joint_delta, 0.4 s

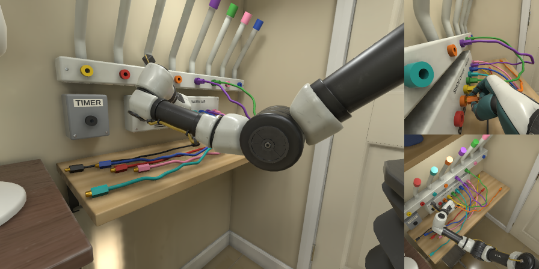R joints 47 9 62 -54 -82 131, 637 -471 905, 62 -47 -63, -53 -84 10, 0, tips 4 47 119, 14 69 127, 7 45 63, -10 43 56, -22 42 51. Torso joints 255. Base. Camera 258 112 979, 39 -90 -20, -91 -41 3

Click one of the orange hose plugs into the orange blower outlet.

R491506512508503497500t512511497i505469490m500500500r500500500l500500500 B500500500
